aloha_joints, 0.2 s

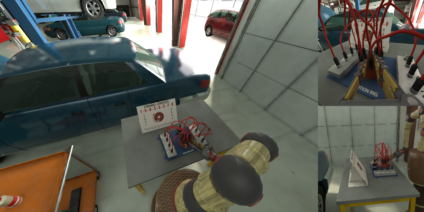R joints 77 14 82 78 80 74 7, 360 -250 116, 89 36 -29, 37 -93 -1, 26. Torso joints 388. Base. Camera 50 160 1014, 66 -22 -71, -32 -95 0
[1.337, 0.243, 1.429, 1.364, 1.389, 1.294, 0.114, 0.20, 0.388, 0.000, 0.000, 0.000]

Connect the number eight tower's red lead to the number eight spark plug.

[1.369, 0.235, 1.421, 1.373, 1.356, 1.299, 0.120, 0.20, 0.388, 0.000, 0.000, 0.000]
